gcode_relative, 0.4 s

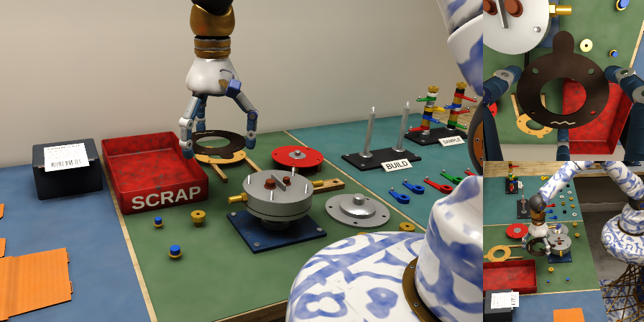R 553 15 139, -1 0 -100, 64 76 -1, 116, tips 0 -66 147, 56 32 147, -59 33 147. Base. Camera -65 379 429, 75 -52 -42, -56 -83 3

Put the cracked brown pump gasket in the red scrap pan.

G91 G1 X86.5 Y43.6 Z-34.9 A0.0 B0.0 C0.0 S101.9
